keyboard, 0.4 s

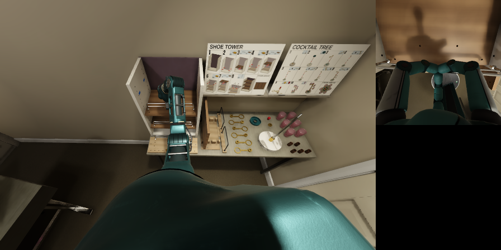R -115 576 555, 1 97 25, 86 12 -50, 2, tips 0 -8 136, 6 4 136, -11 7 136. Base. Head -23 56. Camera 931, 0 83 56, 100 0 0

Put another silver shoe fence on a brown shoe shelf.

> f13 w1 x2
